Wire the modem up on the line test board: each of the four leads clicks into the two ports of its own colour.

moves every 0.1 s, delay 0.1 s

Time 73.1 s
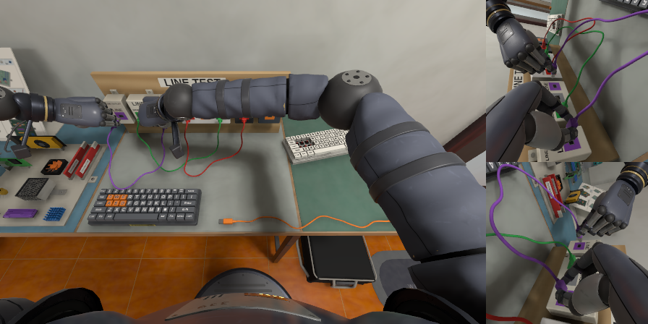C554 R443601358495578562400495498002t515534624i516558626m507545563r490543556l478541551e547551315 L404601358504577563400503503001t514464625i515440627m507455563r490457556l478458551e367550255 E500554

R499504506t501510497i502489496e499511499 L499503506
R500502502t501508498i502491497e499505500 L500502502
Ri501491497r500500501l501500501e500499500
R501500500t501509497m500499501
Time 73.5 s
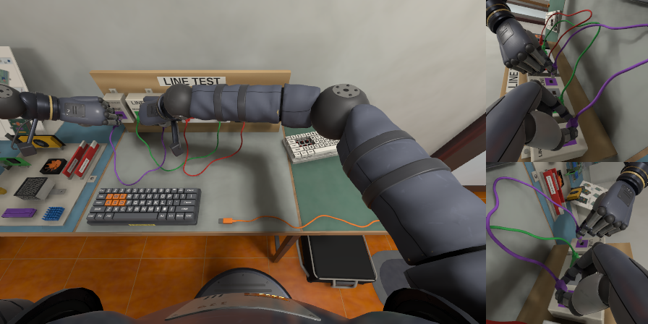C554 R442603361494578562400495498003t516534624i516558626m507545563r490543556l478541551e546555315 L403603361504577563400503503001t514464625i515440627m507455563r490457556l478458551e368550258 E500554

Rr500499501
hold
hold
L500499500
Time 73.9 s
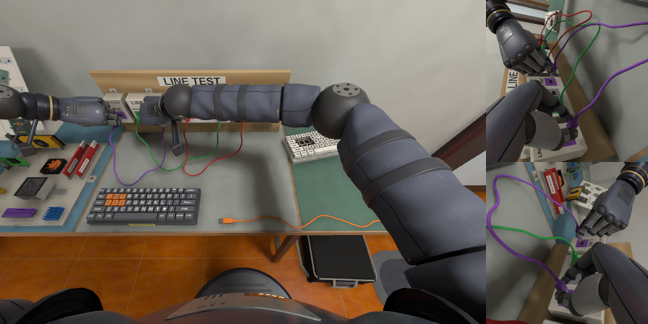C554 R442603361494578562400495498002t516534624i516558626m507544564r490542557l478541552e546555315 L403603361504577563400503503001t514464625i515440627m507455563r490457556l478458551e368550258 E500554

hold
R500499502500500501500 L500499501500498499500t501488497m500500501r500500501
R500498506499499504500t500508498i501492498l500500501e504509500 L500498503499494498500t501489497i502511497l501500501
R500499508498499504500m500500501r500500501e502511500 L500498505499494498500m500501502r500501501
R501500506e501510499 L501499505i502510497r500501501
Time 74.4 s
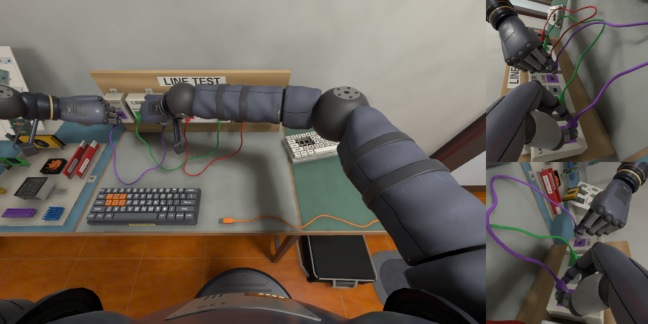C554 R442603363491579561400491497002t515534624i516558626m507544564r490542557l478541552e546557315 L403603362502578563400505497002t514464625i516440627m507455564r490457557l478459552e368550258 E500554

R500499504t501507498m500500502 L501499504l500501501
R500499504r500499501l501499501 L500499504r500500501
R500500504i501492497 L500500504i501510497m500500501
R500500504 L500500504
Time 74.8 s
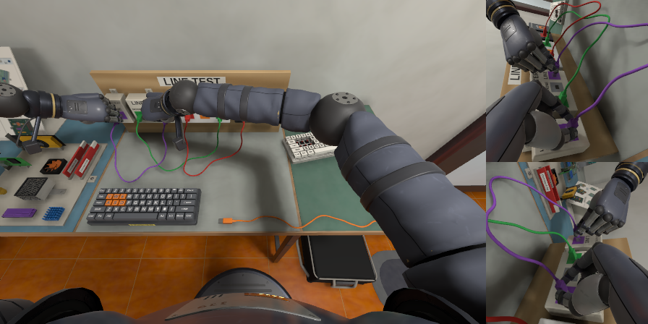C554 R442603365491579561400491497003t515534624i516558626m507544566r490542558l478541553e546560315 L403603364502578562400505496001t514465625i516441627m507456565r490458558l478459553e368550259 E500554

R500500504i501493498 L501500504
Lt502487496i501512496m500500499
Rt500508498i501492498 Lt502486496i502513496m500499498r500500499l500499499
Rt500509497i502491497 Lt502485495i502514495r500499498
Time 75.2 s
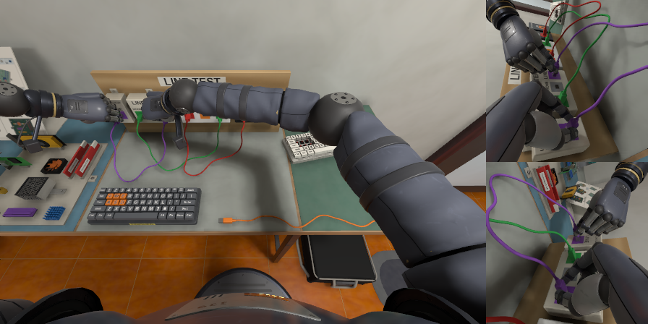C554 R442603366491579561400491497003t516534624i516558626m507544566r490542559l479540553e546560315 L403603364502578562400505496001t514465625i516441626m507456566r490458559l478460553e368550261 E500554

Rt500511497i502489497m500500498r499501499l500501499 L501500504t502483495i502515495m500499498
Rt500512497i502488496r499501498 L500500503r500499498l500499499
Rt500513496i502487496m500500498l500501498 L500500503
Ri502487495m500500498r500501498
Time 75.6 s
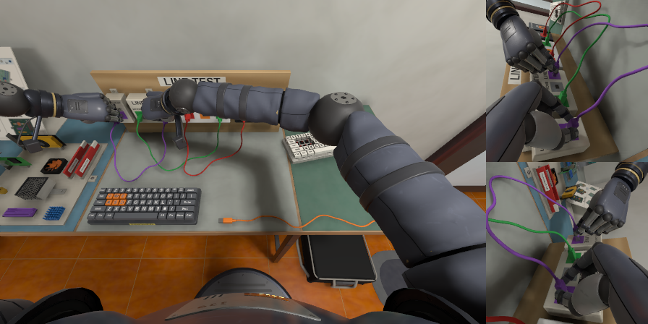C554 R442603366491579561400491497002t516534624i516558626m507544564r490542558l478541552e546560315 L403603364502578562400505496002t515465626i516441626m507455564r490457557l478458551e368550261 E500554

hold
hold
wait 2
L500500500
L500500496
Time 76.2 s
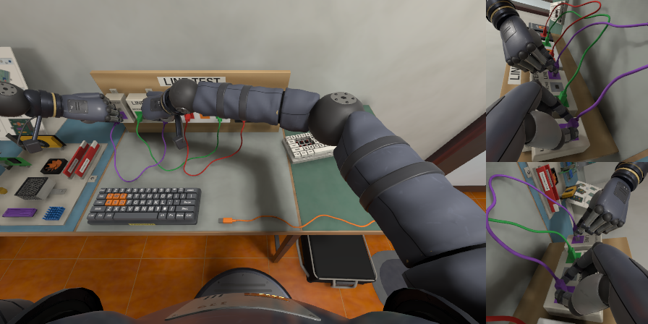C554 R442603366491579561400491497002t516534624i516558626m507545563r490543556l478541551e546560315 L403603364502578562400505496002t515465626i516441626m507455563r490457556l478458551e368550261 E500554

L501500494
L500500494t501487496i502512496
L500500497t501490497i501509497r500500501l501501501
Lm499501502r500501502
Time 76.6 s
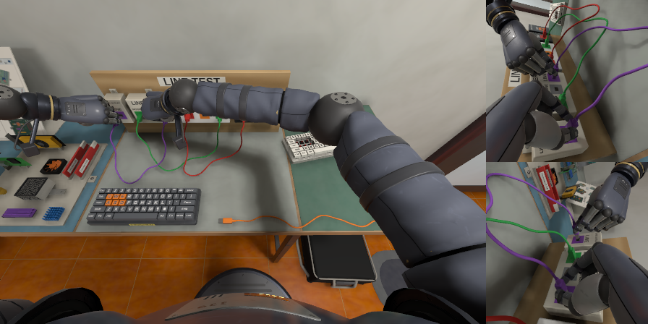C554 R441603365490579561401491497002t516534624i516558626m507545563r490543556l478541551e546560315 L403603362501578563400505496001t514464626i515441627m507455563r490457556l478458551e368550258 E500554

Ll501501502
Lm500501503r500501502
L500500500499499501500
L500501501499498502500
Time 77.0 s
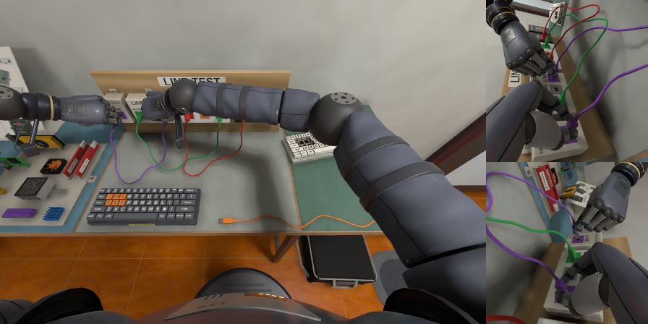C554 R441603366491579561401491497002t516535624i516558626m507545563r490543556l478541551e546560315 L403603362501578562400505496001t514464625i515440626m506456566r490458559l479459553e368550257 E500554

L501501503499497502500
L501500504499497501500
L500500504
L500500504
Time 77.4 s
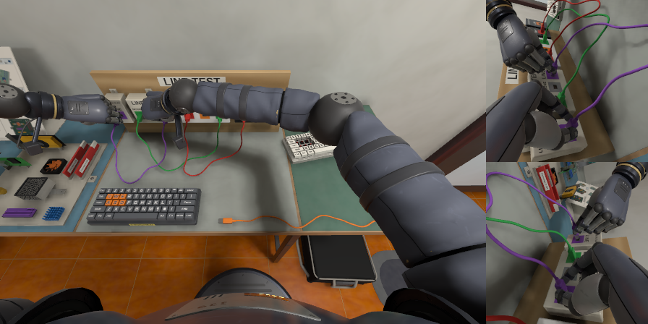C554 R441603366491579561400491497002t516535624i516558626m507545563r490543556l478541551e546560315 L403603363497579561400503492001t514464625i515440626m507456567r490458559l479459553e368550258 E500554

L500500505
L500500505
L500500504
hold
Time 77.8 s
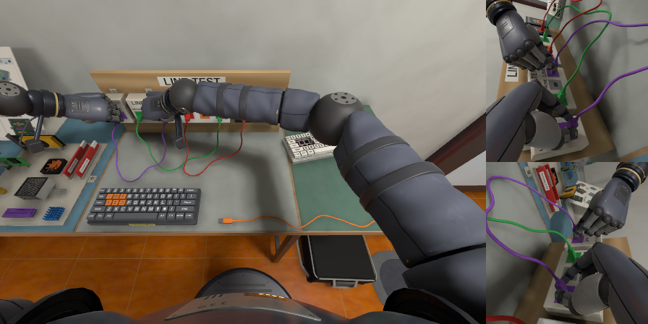C554 R442603366491579561400491497002t516534624i516558626m507545563r490543556l478541551e546560315 L403603364497579561400503492001t514464625i515440626m507456567r490458559l479459553e368550260 E500554

Lt501488496i502511497
Lt501487496i502512497m500500499r500500499
Lt501486496i502513496m500499498l500500499
Lt501485495i502515495r500499498
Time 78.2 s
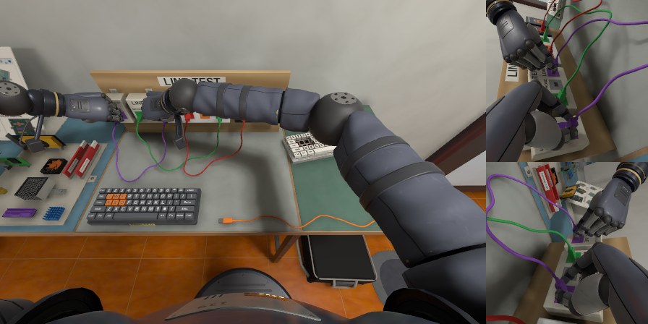C554 R442603366491579561400491497002t516535624i516558626m507545563r490543556l478541551e546560315 L403603365497579561400503492001t514464625i516440627m507456566r490458559l479459553e368550260 E500554

Lt501484495i502516495m500499498l500499498
Li503516495m500500498r499499498
R501501503500499500500t501522492i504477491m499500501r500500501 L500501503500501500500t503474490i505525490m500500499r499500500
R502501506500498500500t503533485i506467483l500500501 L500501505500502500500t504463482i507536481
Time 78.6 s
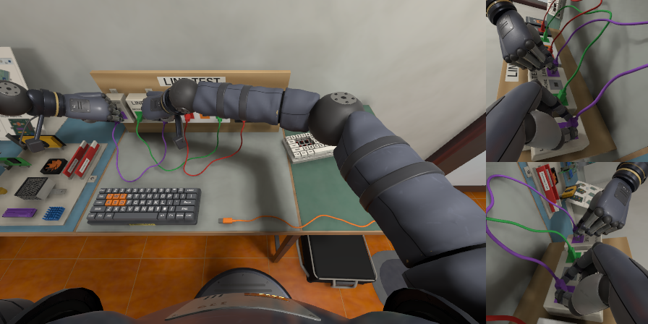C554 R442603366490579561401491497002t516535624i516558626m507545563r490543556l478541551e546560315 L403603365497579561400503492001t514464625i516440627m507455564r490457557l478458551e368550260 E500554

R503502509500497500500t503534483i507465481e502500500 L500501507500503500500t505462481i508537480r500500499e503497508
R504502511500496500500t503534483m500501500r500500499l500501500 L500501508500504500500t505462480
R505502511500496500500l500500499 L500501508500504500500i508537480m500500499
R505503513500496500500 L499501509501504500500
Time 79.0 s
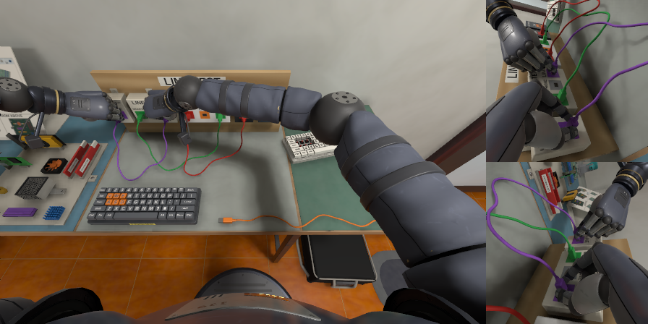C554 R442603368487579560401490491000t517536624i516558626m506545563r490543557l478542552e546559315 L403603367501579561400503498000t515463625i516441626m507455564r490457556l478458551e369549264 E500554

R505504514500496500500 L499502510501504500500
R506505516500497500500 L500503512500504500500
R506506515t501531484m500500499 L501504512500503500500
R505508514500500500500 L501505511t502463481
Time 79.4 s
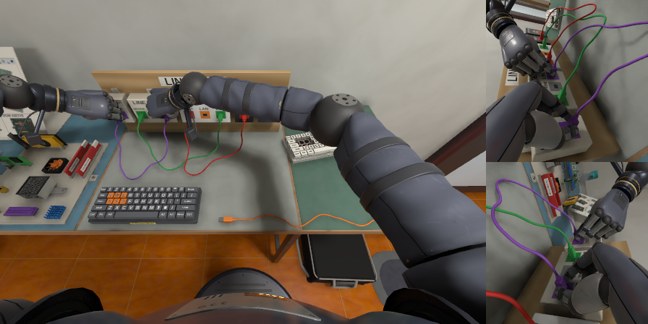C554 R443603370483579559402490485000t519538623i516559627m506545563r490543556l478541551e546560316 L403603369505579561400503504000t517462625i516441627m507455563r490457556l478458551e371549268 E500554

hold
R505508514t501530485i507462479 L501505511
hold
Lt500463481i508538479
hold
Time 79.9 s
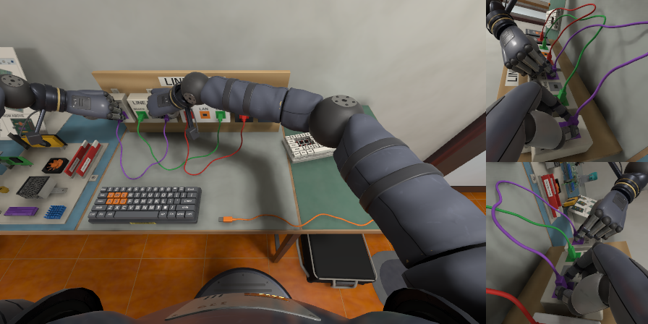C554 R442603371482579559402489484000t519538623i516560627m506545562r490543556l478541551e546561317 L403603369505579561400503504000t517462625i515441627m507455563r490457556l478458551e371550269 E500554

L501504507500496501500
L501501503500489501500t500465482i507537480
R504508513 L501500501500489500500t499482493i503519493
Lt502500500i499500500
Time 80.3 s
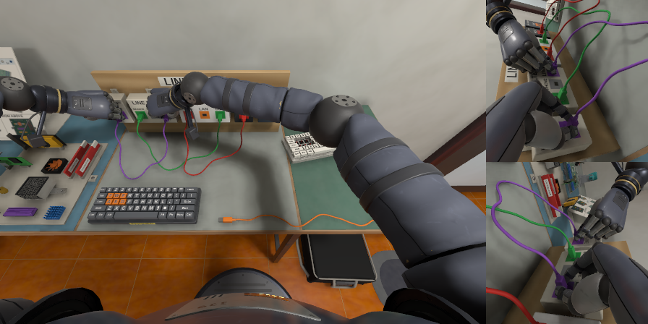C554 R442603370482579558402489484000t519539623i516560627m506545562r490543556l478541551e546561316 L403603368498579562400502495000t515463625i516441627m507455563r490457556l478458551e370549265 E500554

R505507513501501499500 L500501500t502501500i499498500
L500502498500501500500t502502500i500497500
L501504495501503501500t501502499i500497499
R504508512 L501506491501504502500t501508499i500493499m500501503r500501502l500501502
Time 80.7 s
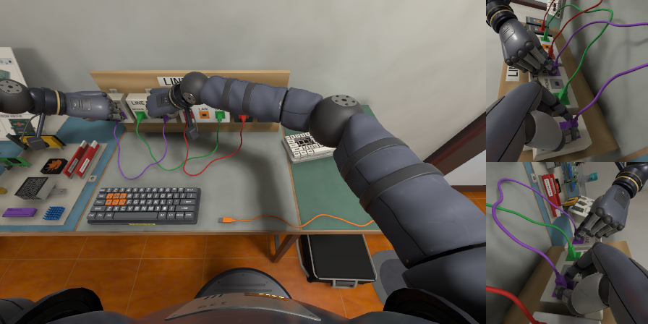C554 R442603370482579559402489483000t520539623i516560627m506545562r490543556l478541551e546561316 L403603366498578562400502494004t516466625i515438627m507455563r490457556l478458551e369549263 E500554

R505508512 L501505491501504502500t500508499i500495499m500500504r500503504l501502503
L501504493501504501500t499505500i500498500m499501508r500502506l501502506
L500504497i500501500r500501503l500501504
R504507512 L501503501500501500500t499499500m499499504r500500502
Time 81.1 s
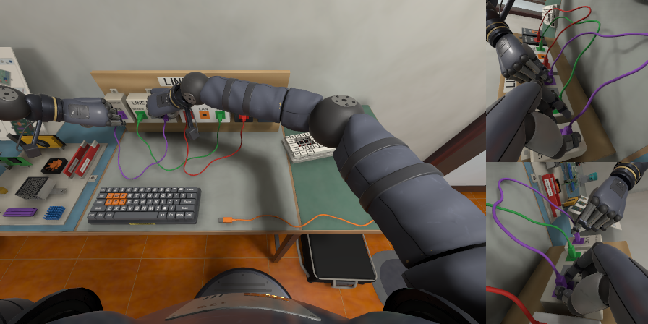C554 R442603370482579559402489484000t520539623i516560627m506545562r490543556l478541551e546561316 L403604361499577564400500499013t516473624i515433626m506456569r490460561l479460555e368550259 E500554

Lm500500502r500500502l500500502
Lm500500502
Lm500500502r500500502
Lm500500502r500500502l501500502
Lm500500502r500500502
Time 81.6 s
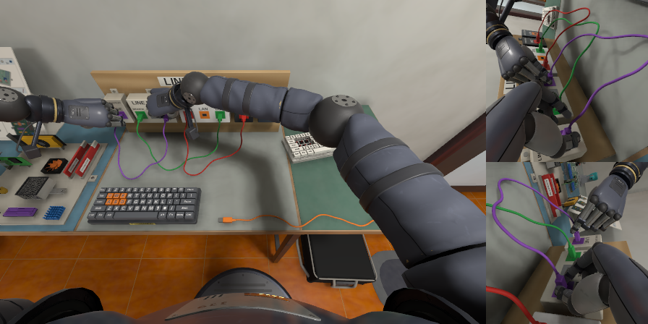C554 R442603370482579559402490484000t520539623i516560627m506545562r490543556l478541551e546561316 L403604361500577564400500500012t515472624i515434626m506456573r490460564l478460558e367550258 E500554

L499504505r500500502
L499505506
hold
hold
hold
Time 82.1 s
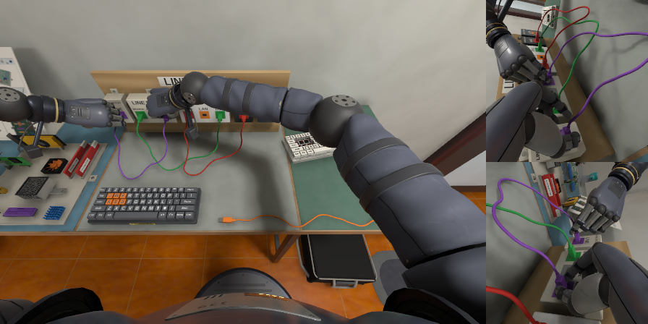C554 R442603370482579559402490484000t520539623i516560627m506545562r490543556l478541551e546561316 L403604362500577564400500500012t515472624i515434626m506456574r490460566l479460559e368550259 E500554

L500501506t499495500i500506500
L500500508
Lt500495500i501507500
Lt501495500i501507500
L499502503t500496500i500507500
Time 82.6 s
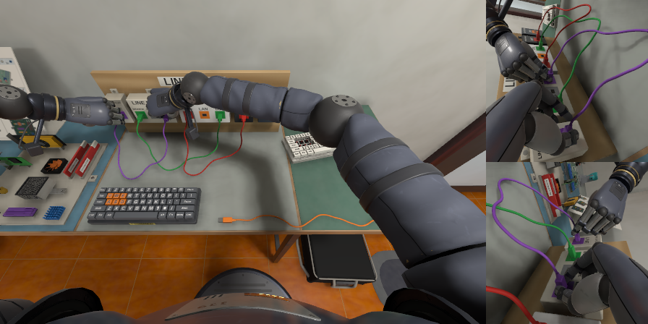C554 R442603370482579559402489484000t520539623i516560627m506545562r490543556l478541551e546561316 L403604363500577564400500500005t515468624i516440626m506456574r490460566l479460559e368550260 E500554

L499502504t500496500i500507499
Lt500495500i501506499
Lt500499500i501503499
Lt500495498i501508498
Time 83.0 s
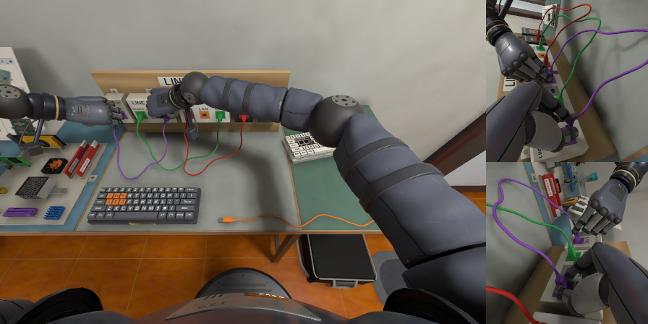C554 R442603370482579559402490484000t520539623i516560627m506545562r490543556l478541551e546561316 L403604363500577564400500500000t515464625i516446626m506456574r490460566l479460559e368550260 E500554

Lt501489496i502513496m500500497r500500497l500500498
L500503504t501485495i503517494
L500503506500503500500t501484495i503517494m500500497r500500497l501500497
L499502509500506500500m500500497r500500497
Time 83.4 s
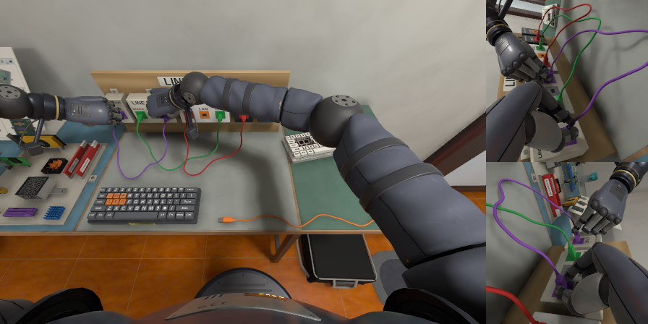C554 R442603370482579559402490484000t520539623i516560627m506545562r490543556l478541551e546561316 L403604364500577564400500500000t516464625i519449626m506456571r490460563l479460558e368550260 E500554

L499502511499507501500m500500497l501499498
Re499501500 L500501513500506500500t500482494i501516493m500500497r500500497l500500498e505497515
L500501515501505500500
R504507512 L500500517501504500500t499481494i501516493m500500497r500499497l500500498
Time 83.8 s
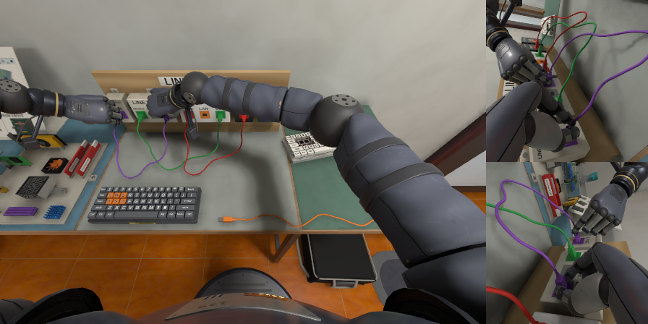C554 R442603371482579559402490484000t520539623i516560627m506545562r490543556l478541551e546561316 L403604365506577563401500510000t518465625i519450625m506456568r490460560l479460555e369549265 E500554

L499501518
R504508512 L498501517
L500501516m500500497r500499498l500499498
L503501516
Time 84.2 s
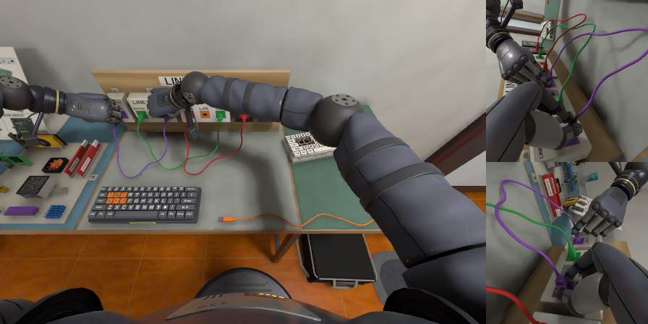C554 R442603371482578559402490484000t519539623i516560627m506545562r490543556l478541551e546561317 L404604367508577563401500513000t524463625i521450625m506456566r490459558l479460553e370549268 E500554

L502502515
L499502515i499516493m500499499r500499499l500499499
hold
hold
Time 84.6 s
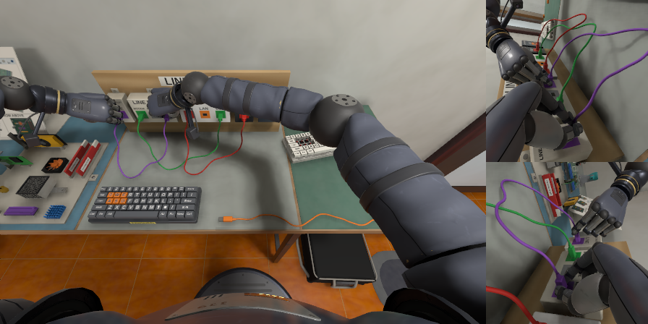C554 R443603371482578559402490484000t519539623i516560627m506545562r490543556l478541551e546561317 L404604367508577563401500513000t524463625i520451625m506456563r490458556l478458552e371549268 E500554

L499501515
hold
R504507512499502499500t500523490i505470486 L499501514501498501500t493484495i500516493
R501505506499507499500t500508498i502489497 L499502509501494501500t492490497i499510496m500501502r500500502l501501501
R499502500500511499500t500499500i500501500 L500502505502490500500t492502499i498496499m500501506r500501504l500501503
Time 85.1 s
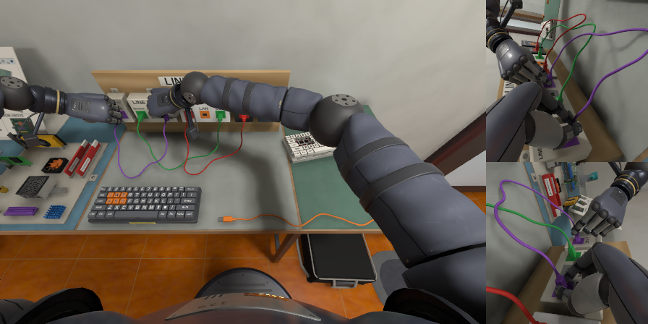C554 R442603371482579559402490484000t520539623i516560627m506545562r490543556l478541551e546561317 L404604366508578562401500512000t524462625i519450625m506455563r490458556l478458551e371549268 E500554

R498501499500509500500t500498500i499502500 L500501504502491500500t493510499i497485500m500503509r500501506l500502504
R498500499500505500500t500497499i499502499 L500501503501494500500t493511499i497482500m500501508r500501504l500501504
R499500499500502500500t500497499i499503499 Lt493512500i497481500m500500506l501502504
R499500498t498491501i499507499m500499505r500500503l501499504 L498499502t491512501i499493500r500500502
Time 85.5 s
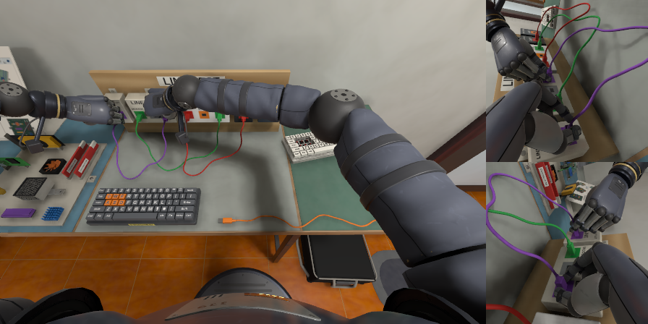C554 R442603368490579561401490496004t519536623i516563627m506545562r490543556l478541551e545558315 L404604364500577564400500501002t521466623i516439625m506458571r490459561l478460555e369549261 E500554

Rt497492501i499505499m500499504r500499504l501499503 Lt493507500i500499500l501501503
R499500499i500502499m500499507r500498507l501498506 L500500499500499500500t499500500r500500502
Rt498498501m500500503l500499503 Lt502497500i500502500r499500502
Rm500498505r500500503l500500503 L500500500
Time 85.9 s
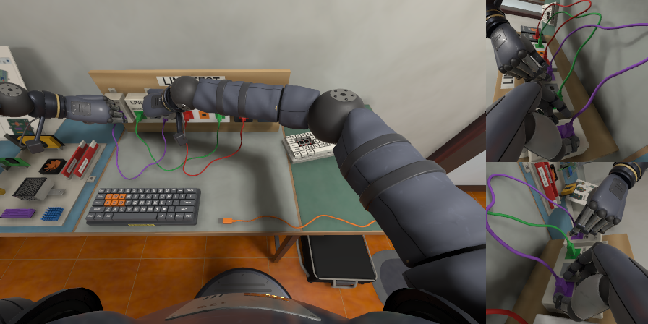C554 R442603368490579561401490497014t517528624i515568625m506544567r490542560l478540554e545558315 L403604364500577564400500500018t512477624i515432625m506457574r490459564l479461559e369549260 E500554

R501498500i500499500m500499504r500500502l500500502 L500498500
R503490497r500500502l501499502 L502490497t501499500r500501501
R506480492500501500500m500500502r500499503l501499502 L504480492
R512473487500505500500m500501502r500500502e515483503 L507473487500496500500
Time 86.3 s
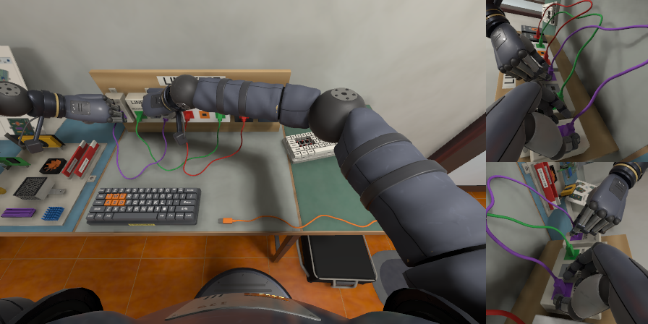C554 R442601367490579561401490496013t516527625i515568625m506543572r490541564l478539558e546557315 L403602364499577564400500499014t515474624i515433625m506457574r490459565l479461559e368549259 E500554

R517472485500509499500r500499501e515480503 L510473485500491500500
R518478486499513499500e512484502 L512478485500486500500
R518483488499516499500 L513483488500483500500
R521485489500518499500 L514485489500482500500
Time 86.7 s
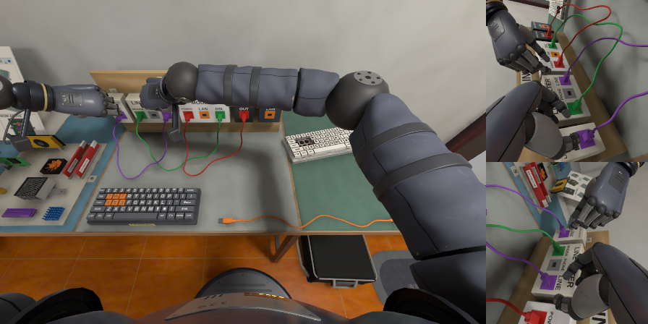C554 R448591362499579561401491509013t516527625i515567625m506543574r490540566l479539559e551550316 L407592358491577563401499487014t515474624i515433625m506457574r490460566l479461559e366547252 E500554

R523486489500518498500 L515486488499482500500
R527487488499518498500 L517486488500481500500
R530488487499518498500 L519488488500481500500
R534489488500518498500e511485499 L521489487500481500500
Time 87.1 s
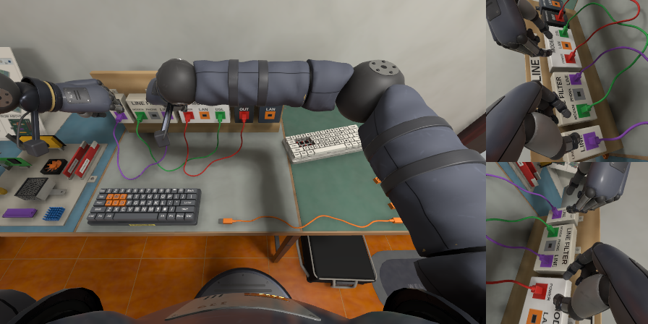C554 R460584356516579559407493536013t516527625i515567625m506543574r490540566l479539559e555546316 L413586353474577558408499460014t515474624i515433625m506457574r490460566l479461559e366547247 E500554

R537490488499517499500 L522489487500481500500
R540491488499518498500 L523489488500481500500e505487519
R544491488499518498500 L525491488500481500500
R547493488499518498500 L526492488500481500500
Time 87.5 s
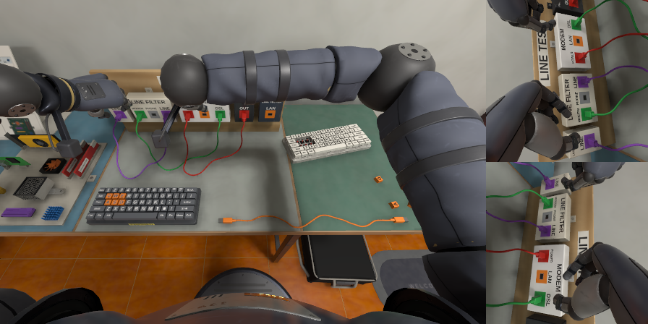C554 R476579351533579552420495559013t516527625i515567625m506543574r490540566l479539559e561540316 L422580346458577549423499436014t515474624i515433625m506457574r490460566l479461559e367544253 E500554

R549495488499517498500 L528494487500481500500
R550496489499516498500e525493496 L529495488501482500500
R551496489499516498500e527493495 L529496489500483500500
R552498489499516498500e529487492 L528496489500484500500
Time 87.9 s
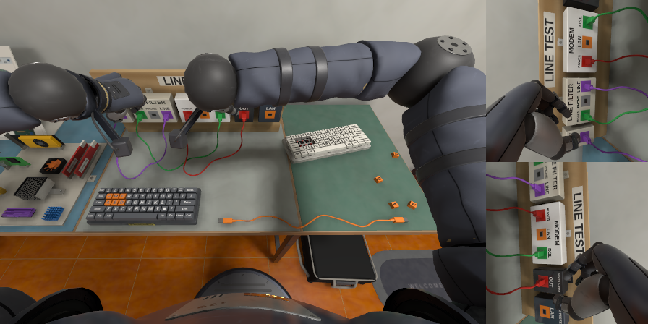C554 R498576345546579541437496578013t516527625i515567625m506543574r490540566l479539559e572537314 L434578340446576536444500417014t515474624i515433625m506457574r490460566l479461559e373535268 E500554

R552499490499515498500e531474487 L528497489500485500500
R552499491498514498500e531466482 L528499490499485500500
R552499491498514499500e532471480 L528499491499486500500
R552501492499513499500e532476479 L529500491500487500500e542484533
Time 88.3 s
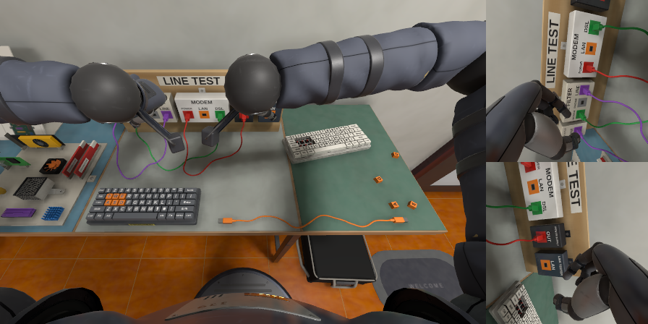C554 R521575340555578529457498590013t516527625i515567625m506543574r490540566l479539559e585528309 L446576335440576523465500406014t515474624i515433625m506457574r490460566l479461559e388527287 E500554

R552501493499512499500e533486479 L529501491500487500500e545477527
R552501493499512499500e535498480 L528501491500487500500e548471520
R552503493499512499500e536505479 L528501492500487500500e549470514
R552503493500512498500e536507477 L528501493500488500500e549472510
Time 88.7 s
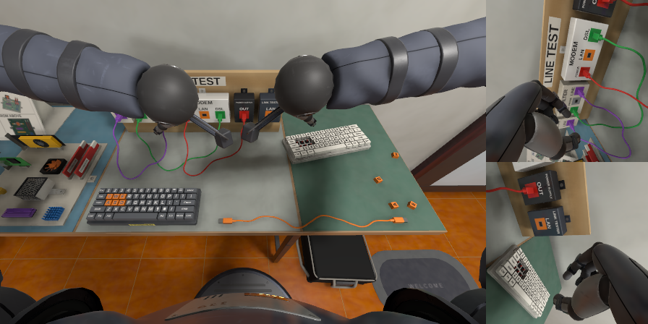C554 R545576336561578517475499597013t516527625i515567625m506543574r490540566l479539559e601522299 L458577331436577510484500401014t515474624i515433625m506457574r490460566l479461559e407517299 E500554

R552502494500511498500e536508474 L528502493500489500500e548475505
R552503494499510499500e537510470 L527503493500490500500e547477502
R552504494499508499500e537513466 L527503493500492500500e543485502
R553504494e538516459 L528503494500495500500e535495504
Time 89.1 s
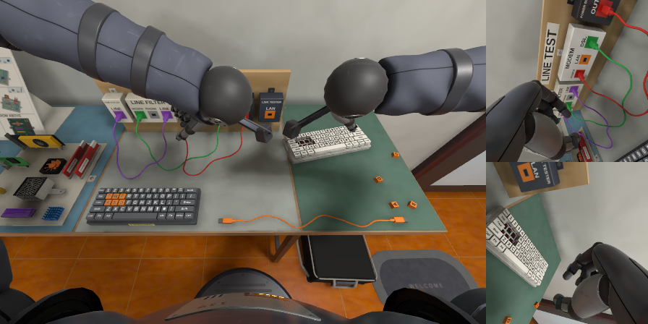C554 R568577333564577506491500600013t516527625i515567625m506543574r490540566l479539559e617526287 L470578327435576499501500400014t515474624i515433625m506457574r490460566l479461559e429506301 E500554

R552504495e537520453 L528504494
R552504495e534523449 L527504493
R550505495e528526450 L526504493
R541504495 L521504495e524498498
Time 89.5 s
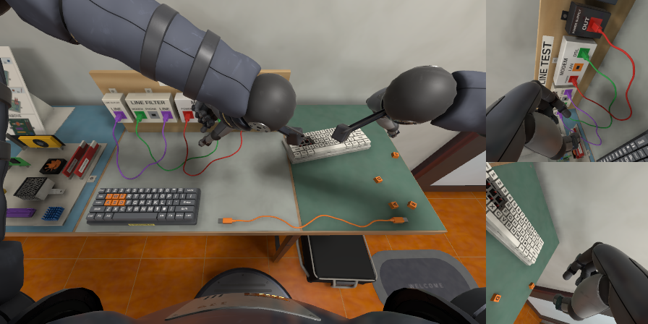C554 R592579330564577503495500600013t516527625i515567625m506543574r490540566l479539559e633534267 L483579324435576496506500400014t515474624i515433625m506457574r490460566l479461559e444505303 E500554

R529503497 L515503497e520491493
R514501499501501500500 L507501499e511493495
R503500500 Le503497498
hold
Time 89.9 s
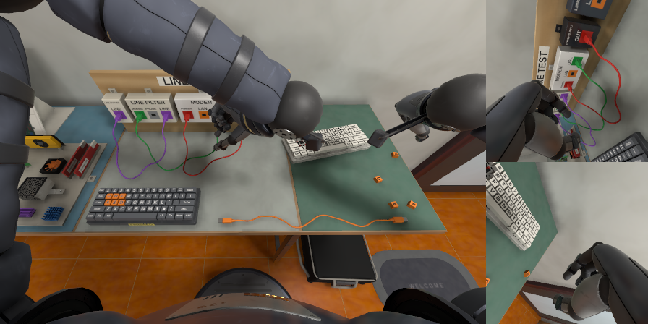C554 R605581329564577503495500600013t516527625i515567625m506543574r490540566l479539559e639542254 L490580323435576496506500400014t515474624i515433625m506457574r490460566l479461559e452503302 E500554

hold
hold
hold
L500500499
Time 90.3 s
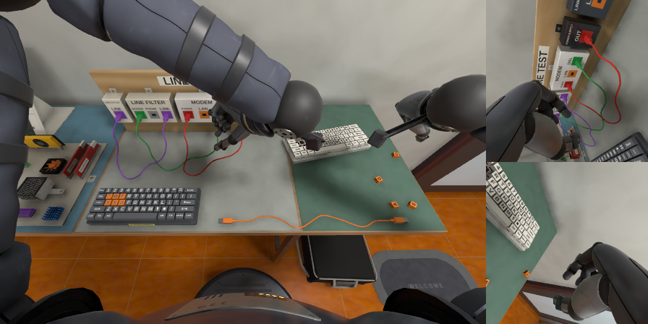C554 R605581329564577503495500600013t516527625i515567625m506543574r490540566l479539559e639542253 L490580323435576496505500400014t515474624i515433625m506457574r490460566l479461559e452503302 E500554

L500499498
L500498497
hold
hold
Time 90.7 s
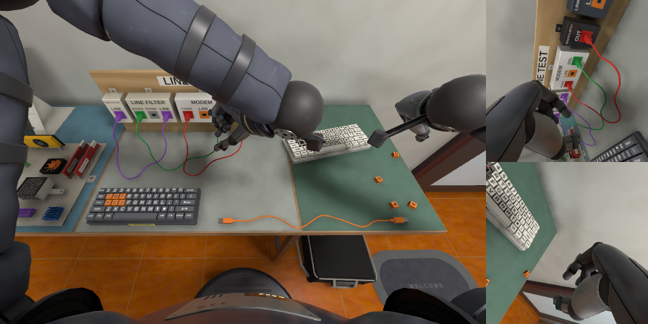C554 R605581329564577503495500600013t516527625i515567625m506543574r490540566l479539559e639542253 L490580322435576496505500400014t515474624i515433625m506457574r490460566l479461559e452503302 E500554

hold
L500500500 B499500499
B490500497
B475500494
